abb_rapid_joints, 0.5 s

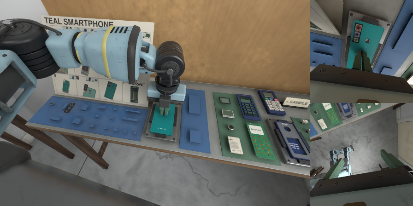R joints 63 131 -5 124 136 -93 22, 287 -409 285, 0 0 -100, 0 -100 0, 110. L joints 128 23 -98 100 -87 84 -97, 495 66 34, 0 1 -100, 11 -99 -1, 5. Torso joints 324. Base. Head 16 50. Camera 216 21 416, 62 18 -77, 28 -96 0
T_ROB_R: MoveAbsJ [62.6,131.1,-4.7,124.0,136.2,-92.9,22.2], vmax, fine, tool0;
T_ROB_R: g_MoveTo 110.0;
T_ROB_L: MoveAbsJ [127.7,23.0,-98.1,100.4,-86.7,83.6,-96.9], vmax, fine, tool0;
T_ROB_L: g_MoveTo 4.6;
Set_torso [323.6];
Set_base [0.0,0.0,0.0];
Set_head [16.0,50.0];

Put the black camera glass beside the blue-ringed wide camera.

T_ROB_R: MoveAbsJ [62.7,131.2,-4.8,124.0,136.2,-92.9,22.1], vmax, fine, tool0;
T_ROB_L: MoveAbsJ [131.4,41.8,-100.8,112.8,-86.1,83.2,-77.1], vmax, fine, tool0;
T_ROB_L: g_MoveTo 62.4;
Set_base [-0.1,0.1,0.0];
